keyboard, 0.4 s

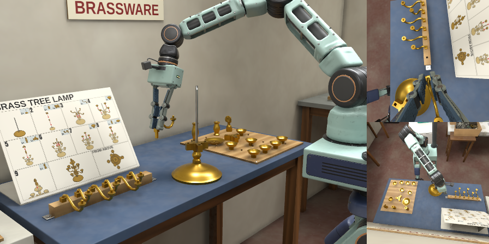R -85 291 1214, -18 95 -27, -83 0 55, 13. Base. Camera 460, 0 23 97, 100 1 0

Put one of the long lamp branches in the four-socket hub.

> d53 f2 w21 i1 q28 x13
